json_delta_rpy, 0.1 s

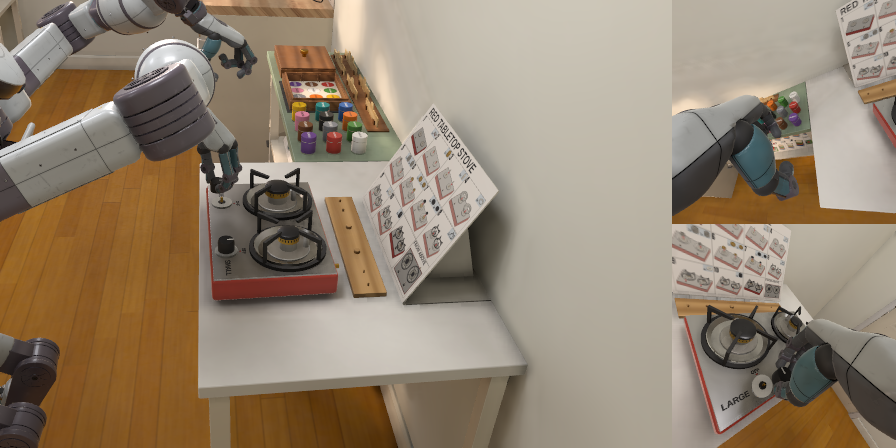R 605 91 134, 2 0 -100, 62 -79 1, 23, tips 21 36 153, 35 79 154, 8 81 154. L 642 416 242, 1 0 -100, -94 -34 -1, 30, tips 24 -23 134, 24 -93 136, 9 -54 92. Base. Camera 576 -1195 843, 19 82 -53, 98 -18 8

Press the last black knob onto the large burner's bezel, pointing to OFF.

{"right": {"position": {"x": -0.8, "y": 1.4, "z": -3.8}, "rotation": {"roll": 0.0, "pitch": 0.0, "yaw": -0.2}, "grip": 0.07}}
